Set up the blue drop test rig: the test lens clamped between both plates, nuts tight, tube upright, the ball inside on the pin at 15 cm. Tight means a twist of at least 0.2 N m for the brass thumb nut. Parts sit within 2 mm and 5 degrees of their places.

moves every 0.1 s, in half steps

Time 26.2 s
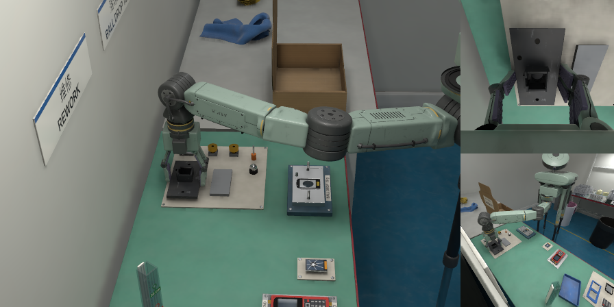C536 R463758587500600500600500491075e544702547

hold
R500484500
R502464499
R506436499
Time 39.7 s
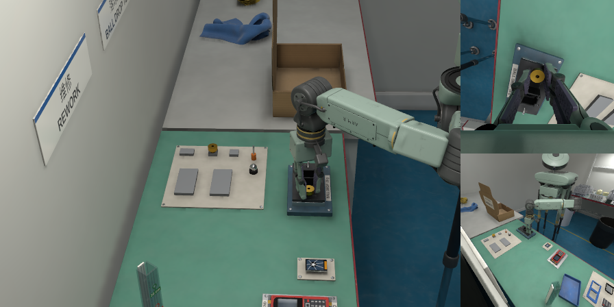C536 R537750562500600500403500478024e602686499

hold
hold
R500500500500548500500
R500500500500598500500
R500500500500618500500e485552487
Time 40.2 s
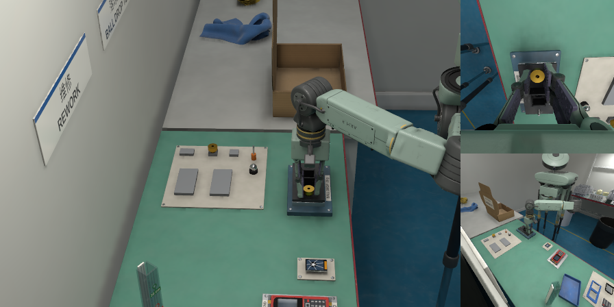C536 R537750562500600500403500523024e601689498

R500500500500622500500
R500500500500622500500
R500500500500618500500
R500500500500618500500
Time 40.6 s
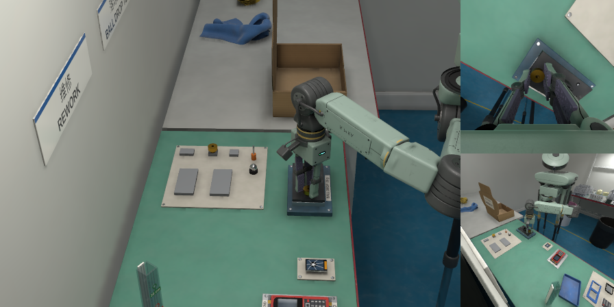C536 R537750562500600500458500591024e598699496

R500500500500620500500e497516497
R500500500500622500500e497508499
R500500500500620500500e502498499
R500500500500622500500e501494502
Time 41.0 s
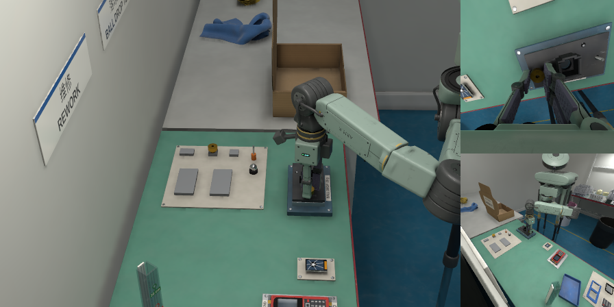C536 R537750561500600500534500594024e597702495

R501500502500622500500
R501500502500620500500e500500500
R501500502500622500500
R501500502500622500500e501492502
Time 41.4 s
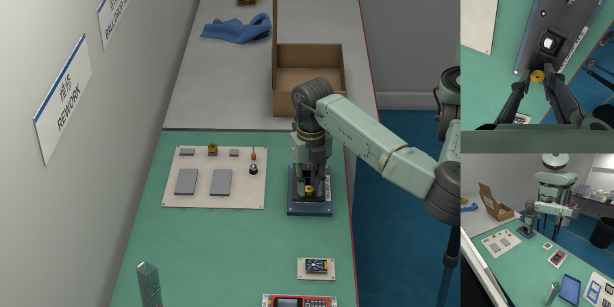C536 R537750561500600500598500520024e597703495

R501500502500620500500e501494502
R501500502500618500500e499508498
R501500502500620500500e500500500
R501500502500622500500
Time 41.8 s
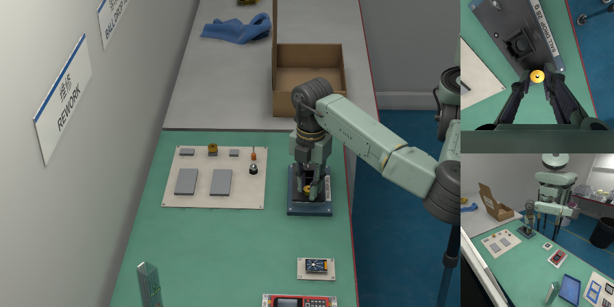C536 R537750562500600500577500436024e597702495

R501500502500622500500e501492502
R501500502500620500500e501492502
R503500501500620500500e498504501
R502500499500618500500e502502499
